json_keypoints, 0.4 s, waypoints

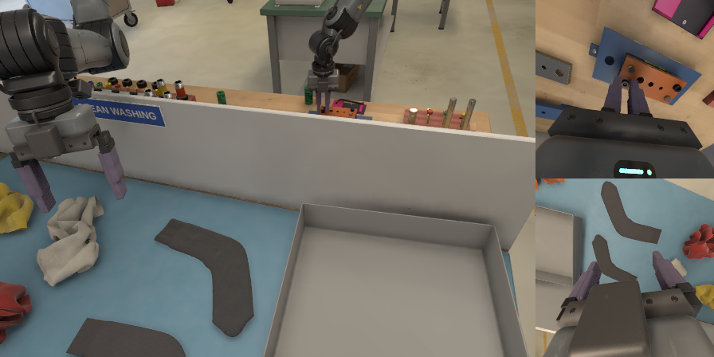R 598 -221 386, 24 0 -97, 0 -100 0, 94. L -1 305 89, -1 0 -100, 29 96 0, 16. Base. Camera 1017 15 727, -75 6 -66, 16 98 -9
{"right": {"points": [568.8, -221.3, 502.1, 597.9, -164.2, 385.7, 598.0, -278.2, 385.7]}, "left": {"points": [-0.4, 304.7, 208.9, 4.0, 322.6, 88.9, -6.4, 287.8, 88.8]}, "base": [0.0, 0.0, 0.000]}

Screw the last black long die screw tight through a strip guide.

{"right": {"points": [568.8, -221.2, 502.2, 597.9, -164.2, 385.8, 598.0, -278.2, 385.8]}, "left": {"points": [0.2, 305.2, 207.9, -11.5, 320.2, 88.0, 10.3, 291.1, 87.7]}, "base": [0.0, 0.1, 0.000]}
